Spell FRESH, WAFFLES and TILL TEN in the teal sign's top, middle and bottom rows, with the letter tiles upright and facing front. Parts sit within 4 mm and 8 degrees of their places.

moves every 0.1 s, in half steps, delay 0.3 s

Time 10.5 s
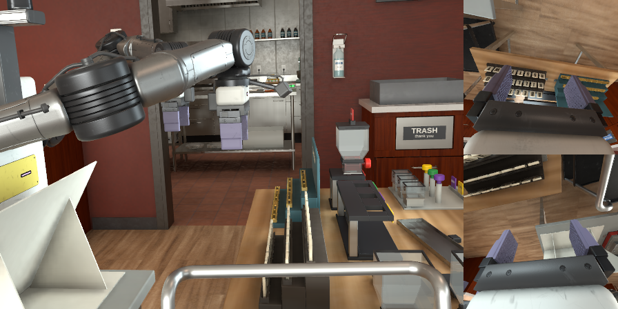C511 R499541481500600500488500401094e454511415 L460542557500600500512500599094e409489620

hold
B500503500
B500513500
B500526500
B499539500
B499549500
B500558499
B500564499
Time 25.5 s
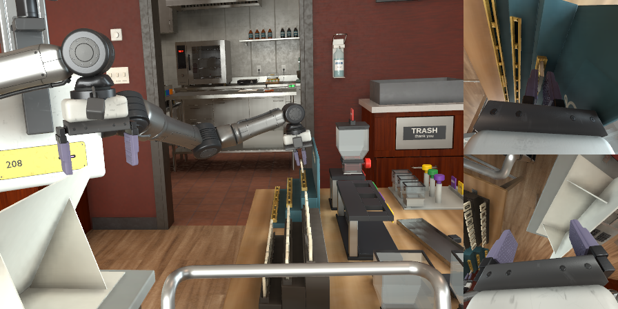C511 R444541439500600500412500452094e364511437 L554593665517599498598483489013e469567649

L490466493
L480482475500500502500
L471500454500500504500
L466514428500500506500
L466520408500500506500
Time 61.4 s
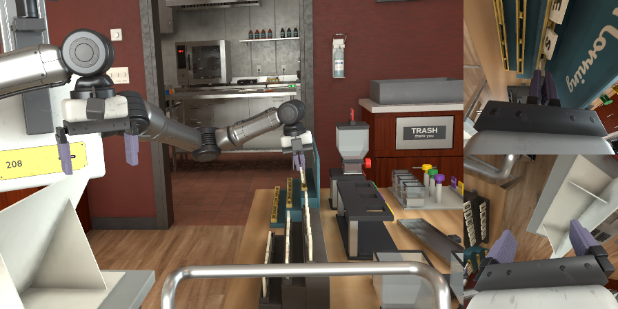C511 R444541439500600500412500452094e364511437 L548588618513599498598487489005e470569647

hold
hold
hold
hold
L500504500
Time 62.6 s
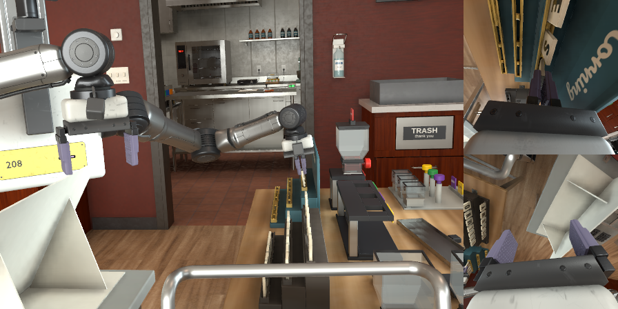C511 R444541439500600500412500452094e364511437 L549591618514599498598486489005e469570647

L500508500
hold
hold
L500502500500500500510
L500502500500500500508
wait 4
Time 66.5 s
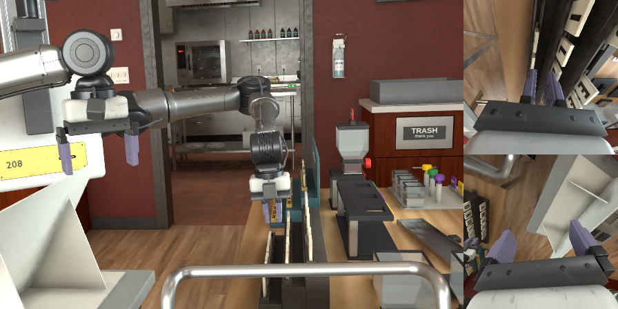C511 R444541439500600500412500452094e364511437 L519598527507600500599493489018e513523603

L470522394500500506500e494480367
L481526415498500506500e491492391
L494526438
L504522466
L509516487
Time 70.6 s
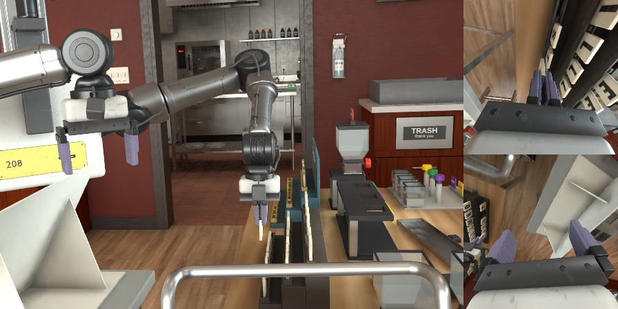C511 R444541439500600500412500452094e364511437 L512599530500600499599500489005e510508602

L525494616e452420533
L525496620
L525496620
L525496618
L525496618
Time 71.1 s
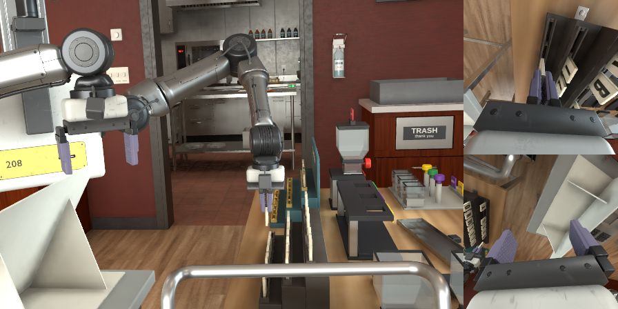C511 R444541439500600500412500452094e364511436 L517598553500600499599500489005e502495610

L525496618
L525496616
L525496616
L523496616
L523496618
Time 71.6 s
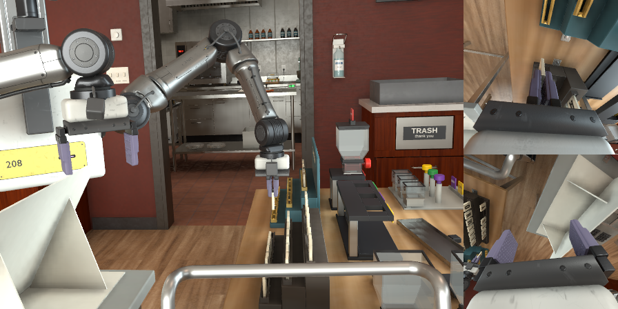C511 R444541439500600500412500452094e364511437 L523597583500600499599500489005e490485620

L525496618
L525496616
L525496616
L525496616
L525496616e480530533
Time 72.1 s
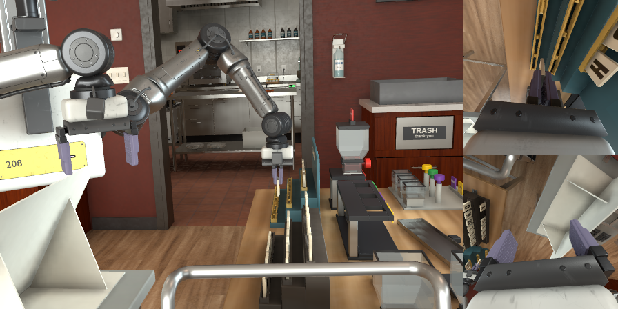C511 R444541439500600500412500452094e364511437 L529596614500600500599500489005e480487634

L523496616e484532529
L525496616e486538529
L525496616e492544528
L525500614e499550522
L523504608e507556516
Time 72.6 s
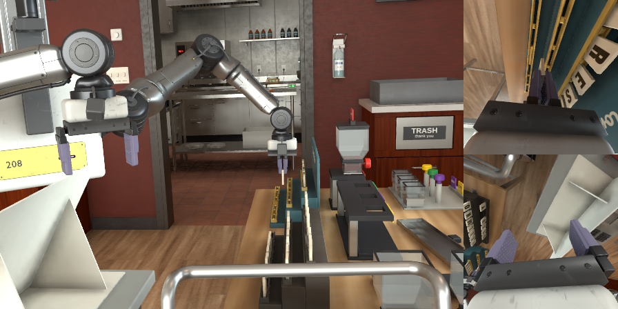C511 R444541439500600500412500452094e364511437 L535595644499600500599501489005e474495644

L522512592e513558511
L520518567e516550503
L518520541e520542499
L513516519e514524495
L508510506
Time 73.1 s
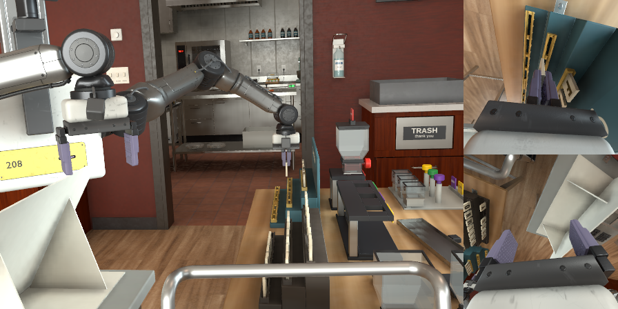C511 R444541439500600500412500452094e364511437 L541595672499600499599501489005e474509649

L504506500
hold
L500502500
hold
hold
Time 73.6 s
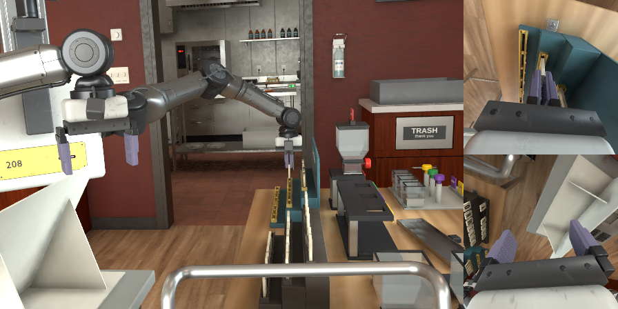C511 R444541439500600500412500452094e364511437 L544599678499600500599501489005e477515649

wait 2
L500504498
L500508498
L500510498
L500510500
L500512500
L500512500
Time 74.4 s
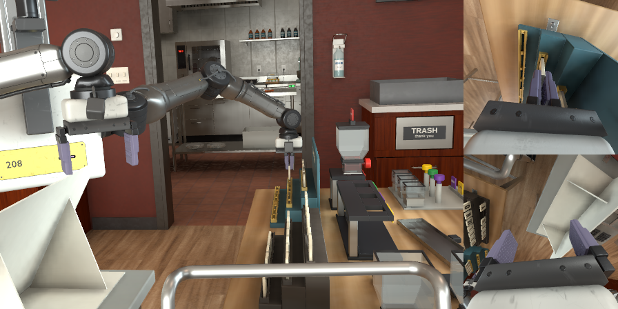C511 R444541439500600500412500452094e364511437 L544600677499600500599501489005e477516649

L500512500
L500510500
hold
hold
hold
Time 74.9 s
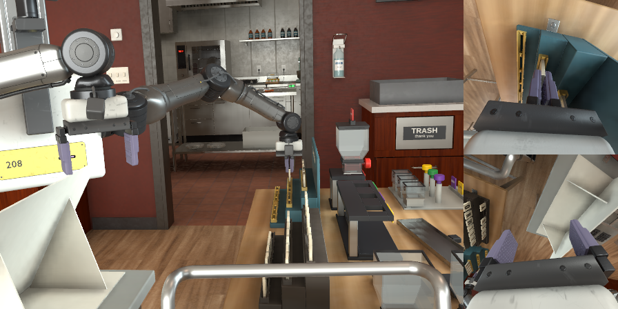C511 R444541439500600500412500452094e364511437 L544603677500600500599500489005e478518649

L500500500498500500513
hold
hold
hold
hold
hold
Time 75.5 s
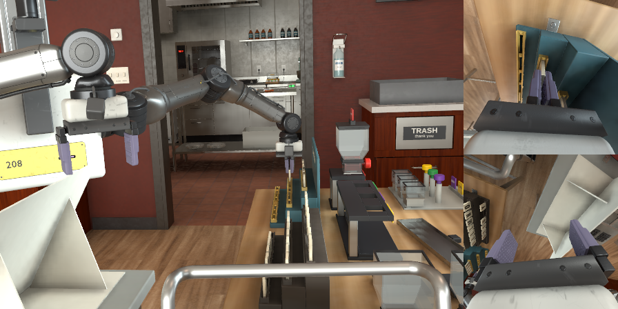C511 R444541439500600500412500452094e364511437 L544603677500600499599500489005e478519649

L500498500
L500486500
L498472500
L494464498
L491466491
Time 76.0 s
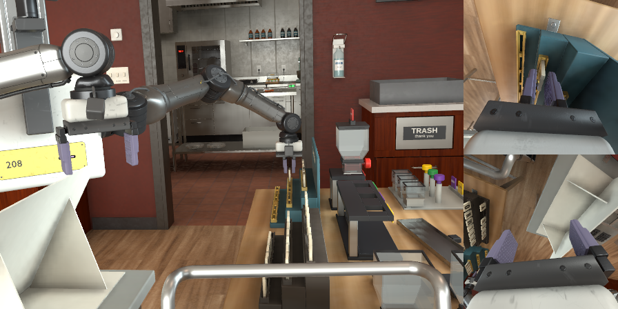C511 R444541439500600500412500452094e364511437 L544603677500600499599500489018e478519649

L489478477
L489488457
L492492427500500500500e497454488
L498492406e501448480
L501492392e510450475
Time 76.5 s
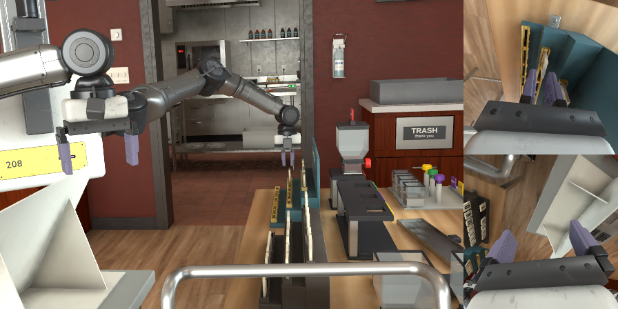C511 R444541439500600500412500452094e364511437 L542596675500600499599500489018e475512650

L501490384
L499490382
L499488382
L501488382
L501488382e524472461
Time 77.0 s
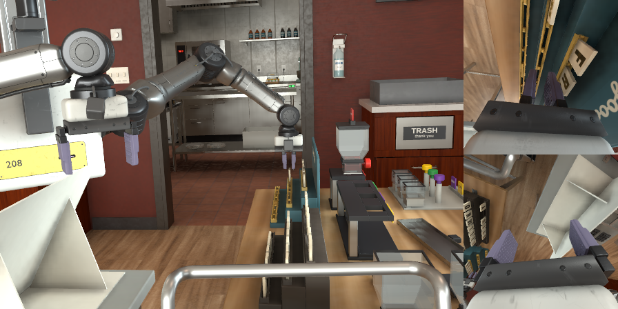C511 R444541439500600500412500452094e364511437 L542593648500600500599500489018e477498643

L501490380
L499490382
L499490382
L499490382
L501490382e535496458
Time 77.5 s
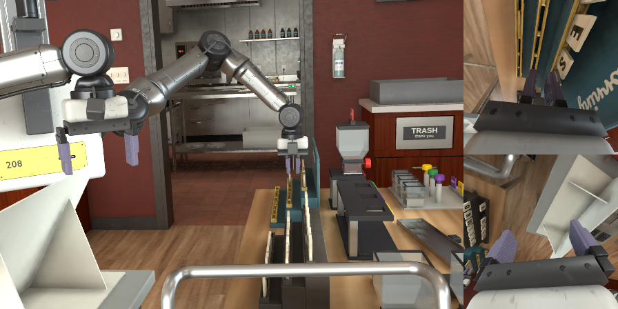C511 R444541439500600500412500452094e364511437 L542591621500600500599500489018e481492635

L501490382
L501490382
L501490384
L501492392
L502496404500500500500
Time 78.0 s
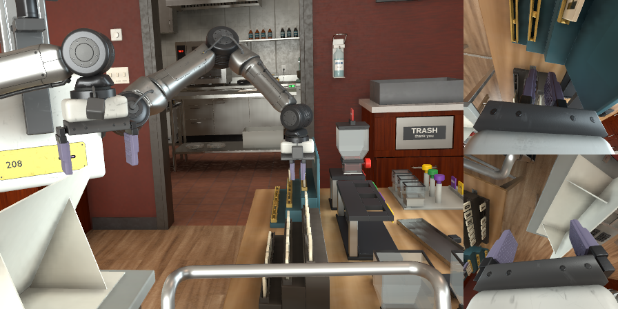C511 R444541439500600500412500452094e364511437 L542588590500600500599500489018e490490625

L505502426
L507506448
L506506474
L505504490
L504504498e502498494
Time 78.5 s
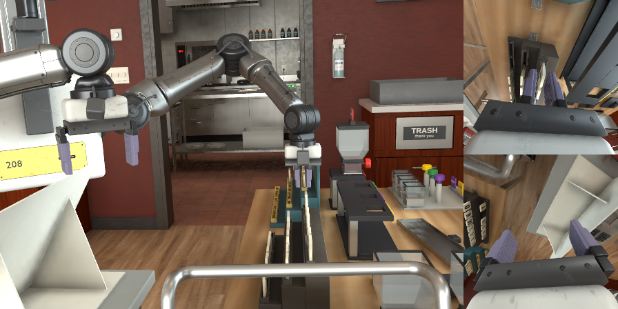C511 R444541439500600500412500452094e364511437 L543587564500600500599500489018e499497617

hold
hold
L500500500
L500500500
hold
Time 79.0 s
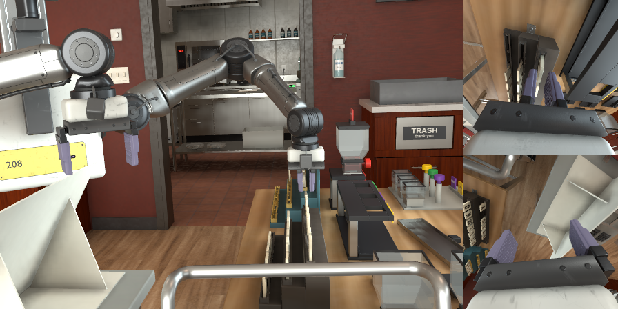C511 R444541439500600500412500452094e364511437 L544588560500600500599500489018e501499615

L500504500
L498518500
L498530500
L498528500
L500518500
hold
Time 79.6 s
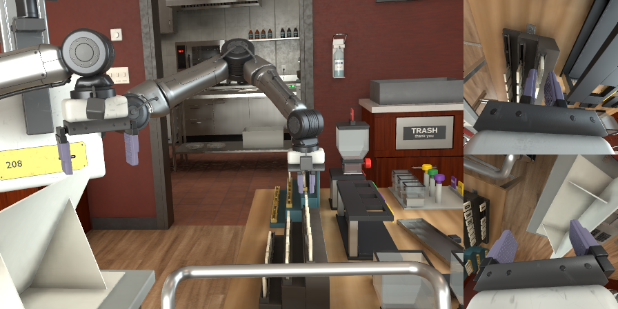C511 R444541439500600500412500452094e364511437 L544590560500600500599500489018e501500615

hold
L500500500500500500482
hold
hold
hold
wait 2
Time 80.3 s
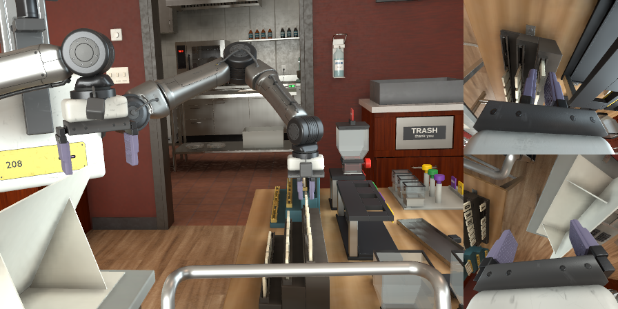C511 R444541439500600500412500452094e364511437 L544594560500600500599500489018e503503615

hold
L500492498
L500480500
L498466500
L492456504
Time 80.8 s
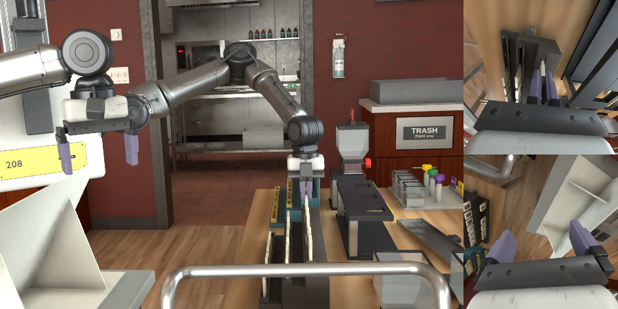C511 R444541439500600500412500452094e364511437 L543594560500600500599500489005e503502615

L483458513
L474468528
L475484555
L483500581
L494510602
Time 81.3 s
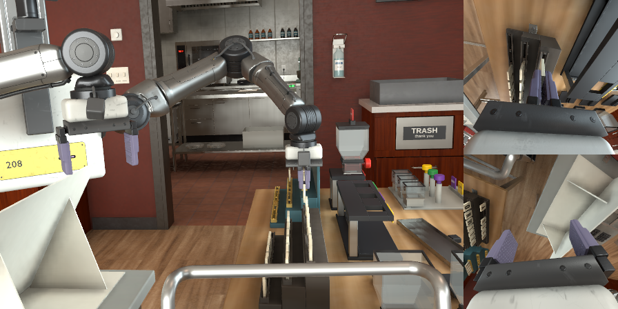C511 R444541439500600500412500452094e364511437 L541584562500600500599500489005e498494617

L501512614e462478534
L505512619
L505512619
L503512616
L505510619
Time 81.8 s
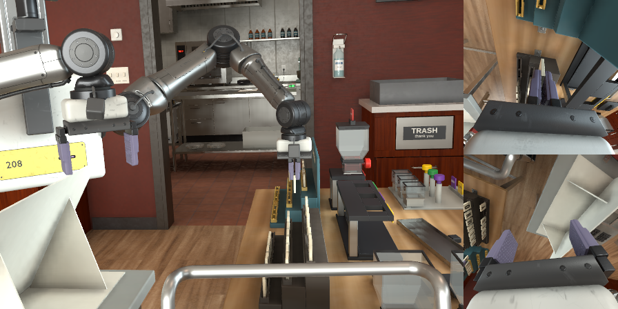C511 R444541439500600500412500452094e364511437 L538585582500600500599500489005e489489625

L505512619
L505512619
L505512619e476516533
L505512619e478520531
L505512619e480526531
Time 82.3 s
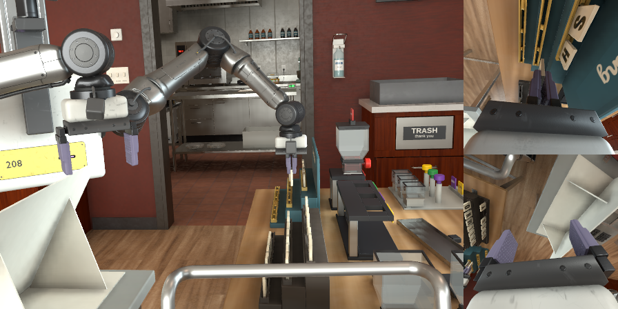C511 R444541439500600500412500452094e364511437 L539588613500600499599500489005e480490635

L505512617
L505516615
L505522611
L506526595
L508528571
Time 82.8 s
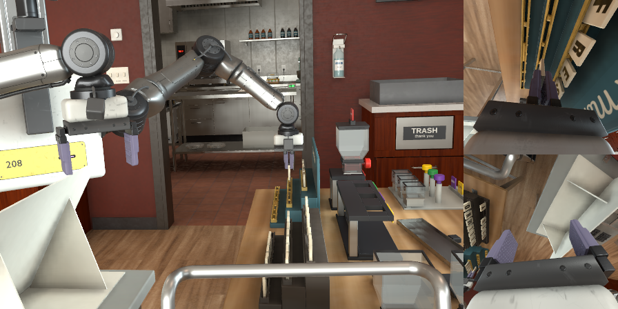C511 R444541439500600500412500452094e364511437 L540591647499600499599500489005e474499645

L509524543
L507516518
L504510504
L504506500
hold
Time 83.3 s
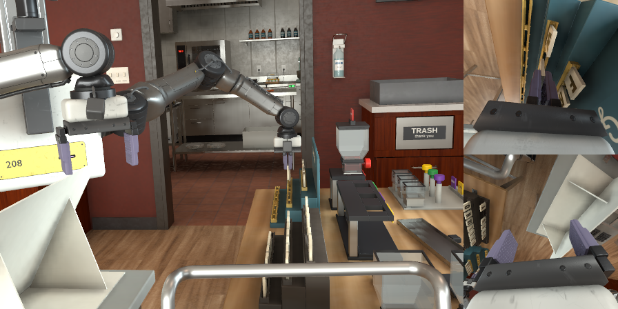C511 R444541439500600500412500452094e364511437 L542598666500600500599500489005e475509649

hold
hold
L500502500
L502504500
L504508500
L502510498
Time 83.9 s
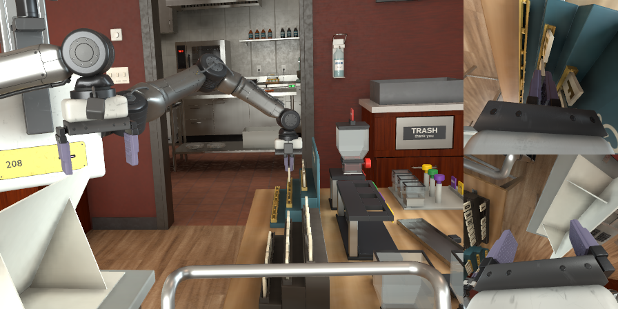C511 R444541439500600500412500452094e364511437 L542599666500600500599500489005e475510649

L500512498
L500512500
L500512500
L500510500
L500510500
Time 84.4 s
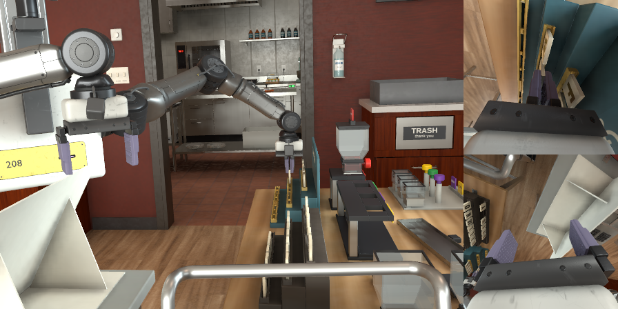C511 R444541439500600500412500452094e364511437 L543601666499600500599500489005e476511649

hold
hold
L500502500
hold
L500502500500500500513
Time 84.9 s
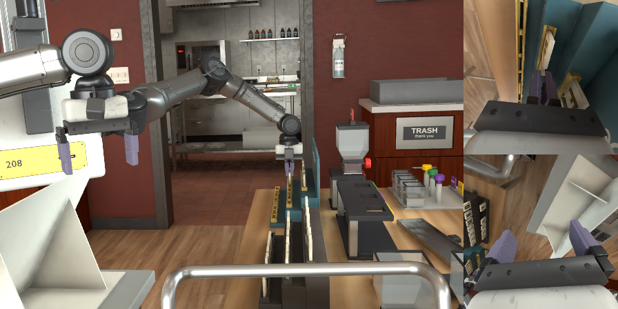C511 R444541439500600500412500452094e364511437 L543604666500600500599500490005e477513648

hold
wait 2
L500500500
hold
L500498500
L500488500e498490498
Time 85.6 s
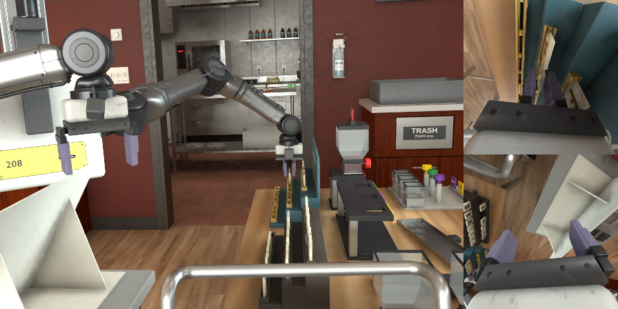C511 R444541439500600500412500452094e364511437 L543604666500600500599500490018e477513648

L500476500e494482498
L496466500e490474499
L492464496e484472501
L487474481e486470499
L486486463e490472497
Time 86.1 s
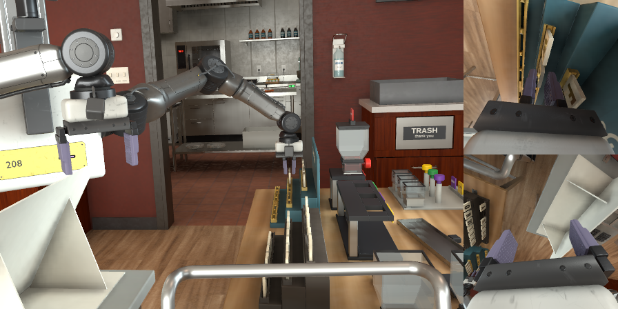C511 R444541439500600500412500452094e364511437 L543601666500600500599500490018e477511648

L488492437e497466490
L493494413498500500500e503464482
L494492395e512460475
L495492387
L493492383
